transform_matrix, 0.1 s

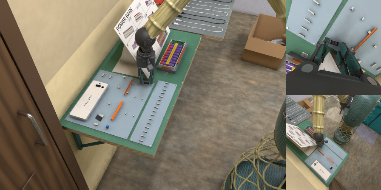R 745 -249 34, 0 -1 -100, 100 5 0, 34. Camera 650 665 926, 8 -67 -74, -100 -9 -3
matrix: -0.048 0.999 0.003 0.745 0.999 0.048 -0.005 -0.249 -0.005 0.003 -1.000 0.034; gripper: 0.034

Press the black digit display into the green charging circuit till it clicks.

matrix: -0.048 0.999 0.005 0.745 0.999 0.048 -0.005 -0.250 -0.006 0.005 -1.000 0.025
